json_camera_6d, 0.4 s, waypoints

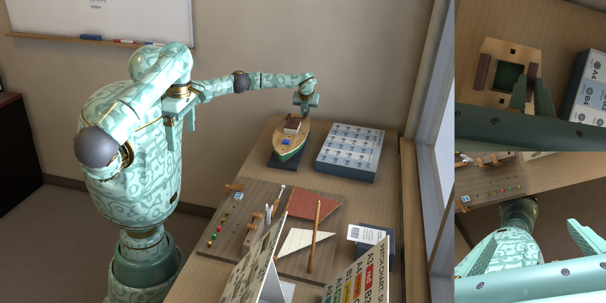R -122 -41 1115, 1 87 50, -33 48 -82, 110. L 366 -178 1946, 14 58 80, 95 15 -27, 13. Base. Camera 1800, -1 -87 -50
{"right": {"position": [-0.122, -0.041, 1.115], "rotation": [0.945, 0.157, -0.287, -0.327, 0.475, -0.817], "gripper": 0.110}, "left": {"position": [0.366, -0.178, 1.946], "rotation": [0.278, -0.801, 0.529, 0.951, 0.150, -0.272], "gripper": 0.013}, "base": [0.000, 0.000, 0.000]}

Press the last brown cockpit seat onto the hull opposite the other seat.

{"right": {"position": [-0.122, -0.041, 1.115], "rotation": [0.945, 0.157, -0.287, -0.327, 0.476, -0.816], "gripper": 0.110}, "left": {"position": [0.368, -0.169, 1.949], "rotation": [0.278, -0.800, 0.532, 0.950, 0.149, -0.273], "gripper": 0.000}, "base": [0.000, 0.000, 0.000]}
